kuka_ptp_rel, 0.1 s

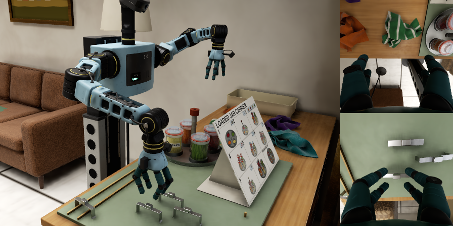R joints 87 64 -100 69 93 -78 6, 516 -475 98, 0 0 -100, 100 -3 0, 35, tips 19 -25 131, 19 25 131, -19 25 131, -19 -25 131. L joints 165 75 -144 121 114 -99 130, 363 324 310, 0 0 -100, 0 -100 0, 112, tips 19 66 131, 19 -66 131, -19 -66 131, -19 66 131. Torso joints 705. Base. Camera 973 -1160 611, -48 82 -31, 86 52 3

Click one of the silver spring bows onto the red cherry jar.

R: PTP_REL {A1 -0.32, A2 -0.19, A3 -0.07, A4 -0.22, A5 0.04, A6 0.37, A7 -0.03}
R: GRIP(34.4)
